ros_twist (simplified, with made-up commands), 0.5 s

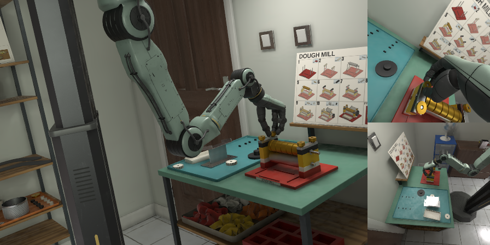R 570 273 908, -1 0 -100, 95 31 -1, 14, tips 19 40 148, 31 74 149, 7 74 149, -13 50 70. Base. Camera -1 -1158 1300, 16 97 -20, 97 -19 -16

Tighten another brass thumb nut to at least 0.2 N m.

twist: {linear: {x: -0.001, y: 0.001, z: 0.000}, angular: {x: 0.00, y: 0.00, z: -1.30}}
gripper: {position: 0.000}
thumb: {thumb_x: -0.005, thumb_y: -0.030, thumb_z: 0.016}
index: {index_x: 0.002, index_y: 0.014, index_z: 0.005}
middle: {middle_x: 0.000, middle_y: 0.013, middle_z: 0.006}
ring: {ring_x: 0.000, ring_y: 0.005, ring_z: -0.004}
cmd_vel: {linear: {x: 0.000, y: 0.000}, angular: {z: 0.000}}
